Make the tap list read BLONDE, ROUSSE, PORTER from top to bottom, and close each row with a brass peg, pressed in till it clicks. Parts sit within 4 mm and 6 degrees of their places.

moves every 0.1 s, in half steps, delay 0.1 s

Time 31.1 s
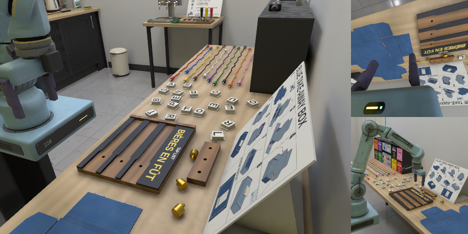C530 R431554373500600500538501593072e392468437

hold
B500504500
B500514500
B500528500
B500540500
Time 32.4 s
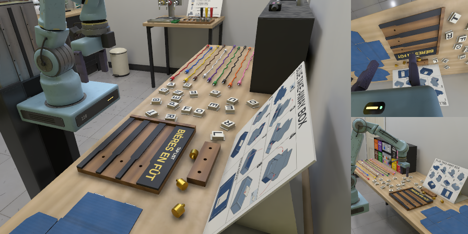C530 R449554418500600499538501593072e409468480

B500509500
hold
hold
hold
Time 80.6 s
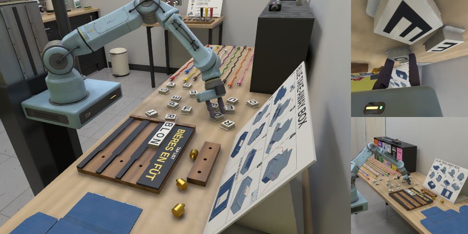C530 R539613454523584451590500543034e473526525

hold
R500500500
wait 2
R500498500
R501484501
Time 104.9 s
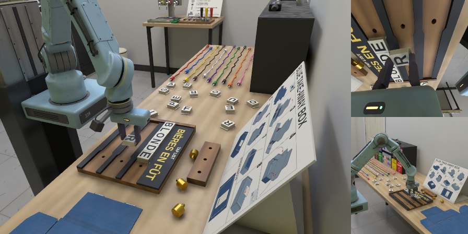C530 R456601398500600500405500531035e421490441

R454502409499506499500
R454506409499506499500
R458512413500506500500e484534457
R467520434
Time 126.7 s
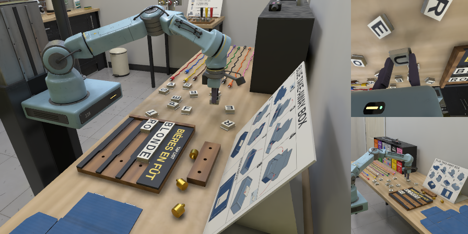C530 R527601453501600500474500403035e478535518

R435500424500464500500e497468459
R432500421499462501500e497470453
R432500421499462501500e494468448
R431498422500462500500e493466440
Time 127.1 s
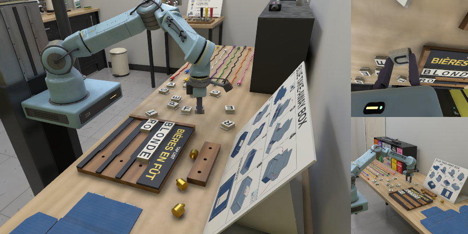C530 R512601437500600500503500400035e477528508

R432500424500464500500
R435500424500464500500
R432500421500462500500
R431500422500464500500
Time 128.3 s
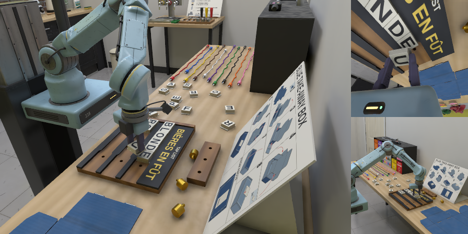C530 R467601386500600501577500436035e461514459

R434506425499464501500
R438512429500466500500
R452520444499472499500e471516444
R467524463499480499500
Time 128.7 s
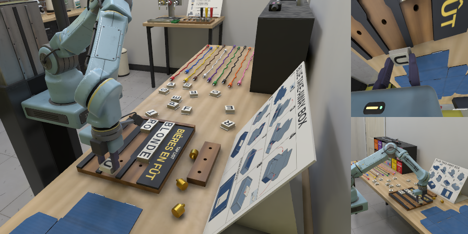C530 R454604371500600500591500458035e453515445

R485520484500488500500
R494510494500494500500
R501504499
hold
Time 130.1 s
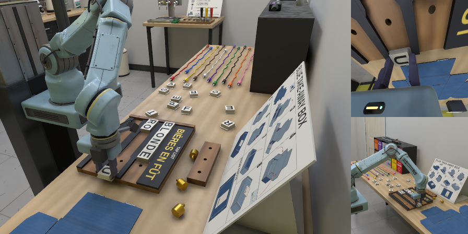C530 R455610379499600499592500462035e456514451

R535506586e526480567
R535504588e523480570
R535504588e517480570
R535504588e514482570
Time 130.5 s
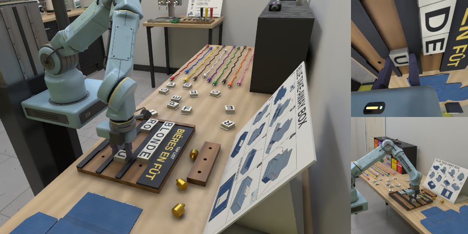C530 R462610395499600499593501462035e460510462

R535504586
R532504580
R528504573
R522504551
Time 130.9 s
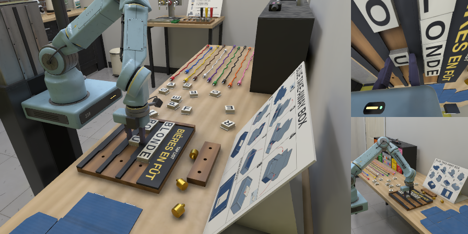C530 R469610413499600499593501462035e463506477

R511504529
R504504510
R501502504501500499510
R501502501500500500507
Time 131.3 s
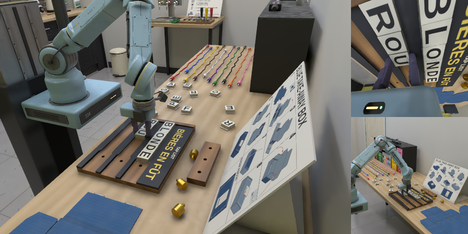C530 R472610421499600499593501462035e463505483

hold
hold
hold
hold
R503484506
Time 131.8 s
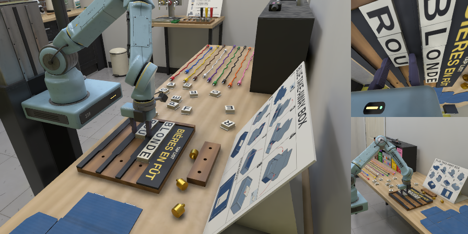C530 R472610421499600499593501462042e463505483

R507466519501502499500
R509468555501504499500
R512482591500506500500
R515490611500506500500e491480595
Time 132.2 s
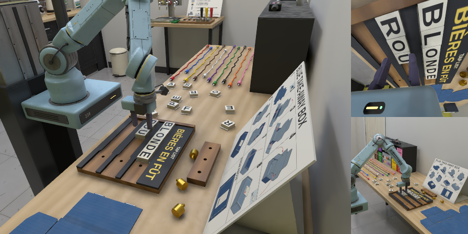C530 R474605429500600500592500460042e460499493

R515494613500506500500e488486595
R515500611500506500500e483488589
R515502611500508500500e478492587
R515500611501508501500e476494587
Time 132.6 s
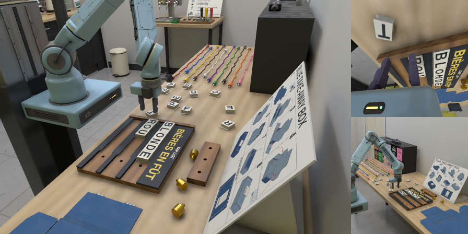C530 R477604451500600499590500456042e458497509

R513500612501506501500e473496587
R513500612501506499500e469498586
R515500611501506499500
R513500612501506501500
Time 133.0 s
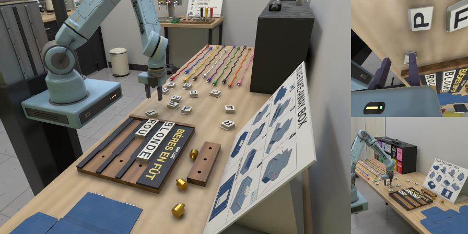C530 R480603475500600499587500452042e452496528

R512502611501506501500
R513506609500506500500
R515508602500506500500
R512514582501504499500
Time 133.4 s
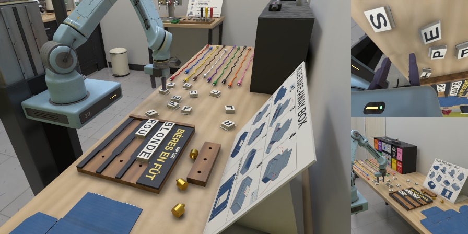C530 R484604500499600500585500447042e443498546

R507520557501504499500
R504518530
R501510513
R500504503
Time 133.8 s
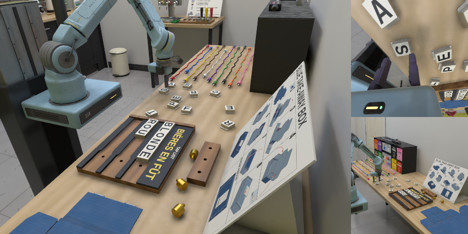C530 R486608513500600500583500445042e440501554

hold
hold
hold
hold
R507514499
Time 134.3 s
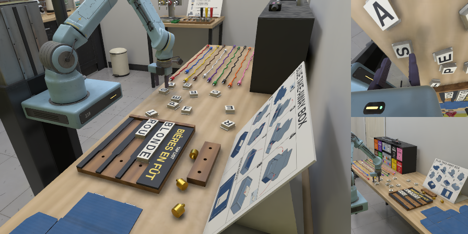C530 R486608513500600500583500445042e440502554

R516526499
R513528499e521526507
R503520500
R500510500
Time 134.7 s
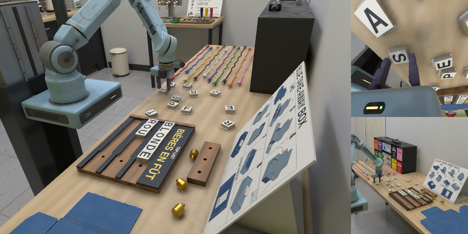C530 R488613513500600500583500445042e444506555

hold
R500500500
R499500501500500500460
R500500500500500500460
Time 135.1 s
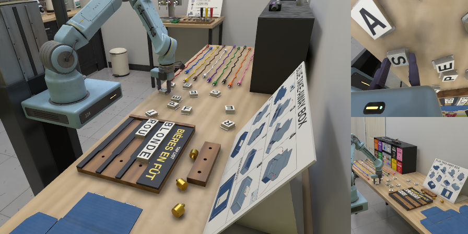C530 R488614513500600500583500445042e444507555

R500500500500500500462
hold
hold
hold
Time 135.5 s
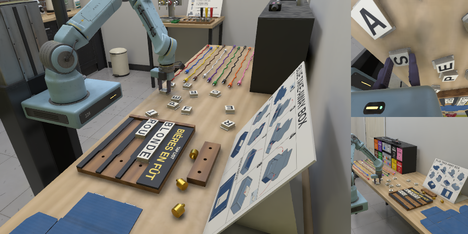C530 R488614513500600500583500445035e444507555

hold
hold
R500478500
R499456493
R489448460500498500500
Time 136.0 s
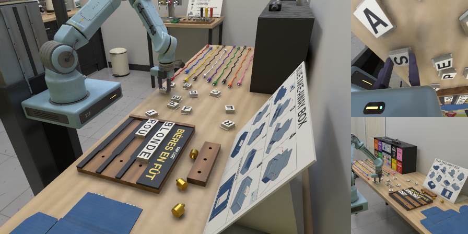C530 R488610513500600500583500445035e443505555

R482450426500496500500
R478466405500496500500
R475482396500496500500
R475496393500496500500
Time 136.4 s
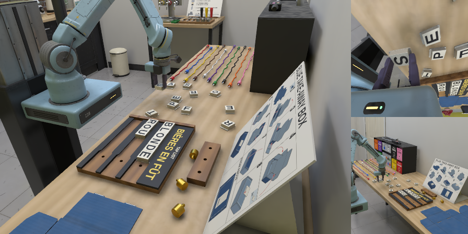C530 R483601494500600500585500448035e444495541

R474500389500496500500e534492426
R475500391499496501500
R474500392499496501500
R475500393500496500500
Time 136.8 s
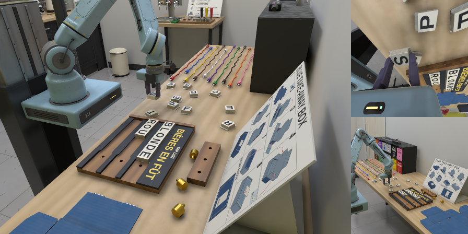C530 R477601470500600500587500450035e451493524

R475500393500496500500
R474500392500496500500
R474500392499496499500
R474500392499496499500
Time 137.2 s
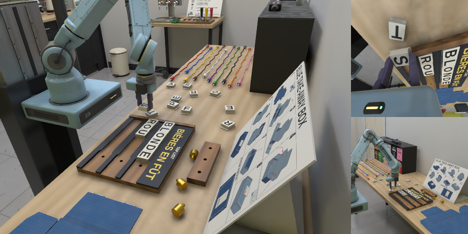C530 R471601449500600501588500453035e454493509

R475498393499496501500e516516421
R475498393499496501500e513520421
R475500393500496500500e506520417
R472500393500496500500e502520415
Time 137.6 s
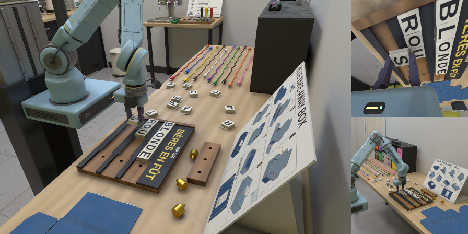C530 R465601423500600500590501456035e457497485

R474500392499496499500e499522415
R474500392499496499500
R475500393500496500500
R474500392500496500500
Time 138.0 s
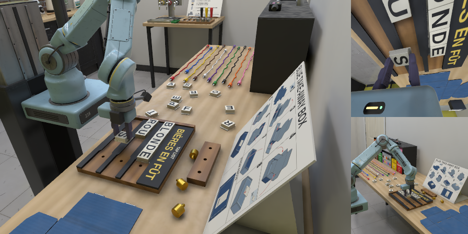C530 R460601402500600500591500459035e457501471

R474500392500496500500
R475504396499496499500
R478512402499496499500
R482520420
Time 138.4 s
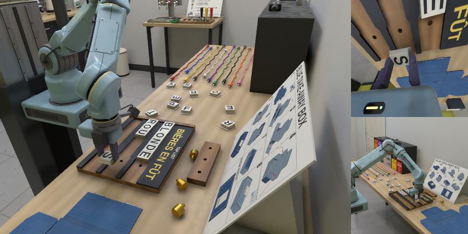C530 R453603376500600500593500462035e452511448

R487526446499498501500
R493520473
R497512491
hold
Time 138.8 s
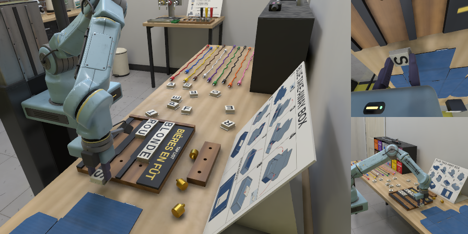C530 R451607369499600500593501463035e451516441

hold
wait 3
R501508504
R503514511500502500500e511506509
R509512524e517500520
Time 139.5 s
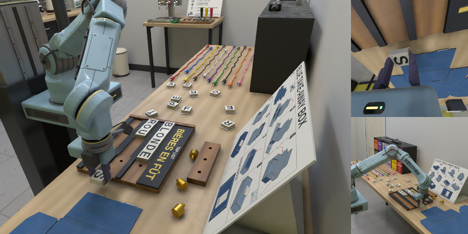C530 R451608369500600500593500463035e452517442

R516506540e516490531
R523506558e519482543
R528508573e523480553
R534506581
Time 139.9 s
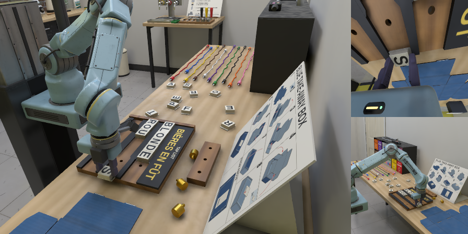C530 R455610380500600500593500462035e456514451

R535506588
R538504591
R536504593
R535504586
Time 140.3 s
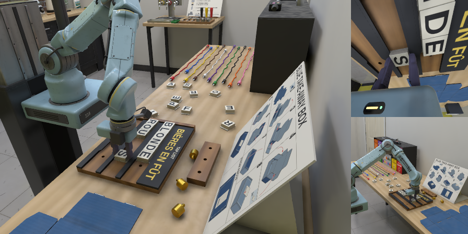C530 R462610396499600500593501462035e460509462

R531504576
R522504551
R512504530e508500526
R505502511
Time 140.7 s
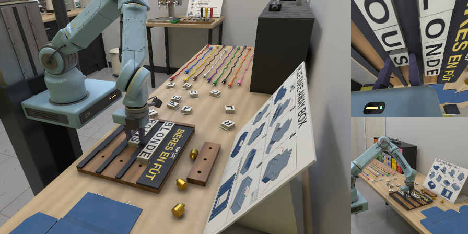C530 R469610412499600500593501462035e462506474

R503502503499500499510
R500502500499500499507
hold
hold
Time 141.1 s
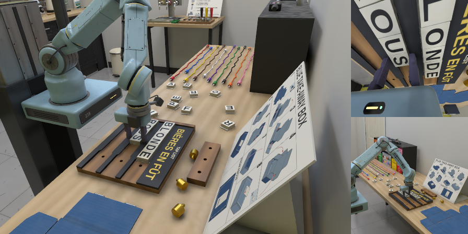C530 R469610413500600499593500462042e462506476

hold
hold
R503482503
R510468513
R523468547500502500500
